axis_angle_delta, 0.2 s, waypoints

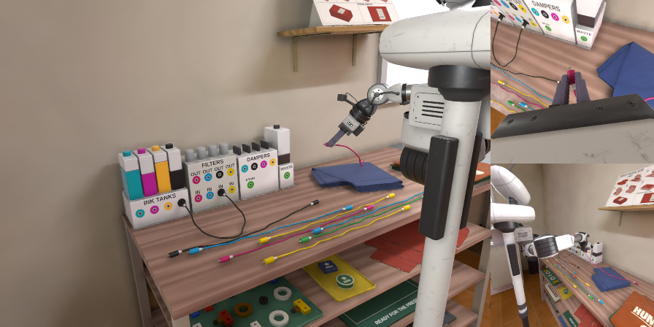R 688 -124 214, 56 36 -75, 55 -84 1, 13. Base. Camera -196 701 532, 84 -45 -31, -49 -87 -6

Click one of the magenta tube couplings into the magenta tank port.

position: -0.2 5.6 -1.0; rotation: 0.23 -0.01 -0.97 3.1; gripper: 0.0
base: 0.0 0.0 0.0
